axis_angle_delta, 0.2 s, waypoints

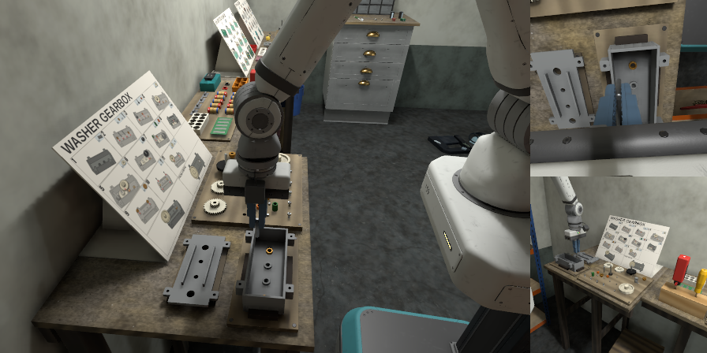R 517 129 97, 1 -1 -100, -100 -8 -1, 6. Base. Camera 429 581 517, 13 -81 -57, -99 -17 1

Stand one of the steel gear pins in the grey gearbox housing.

position: -2.1 4.6 -0.8; rotation: 0.85 0.53 -0.01 0.4; gripper: 0.0
base: 0.0 0.0 0.0
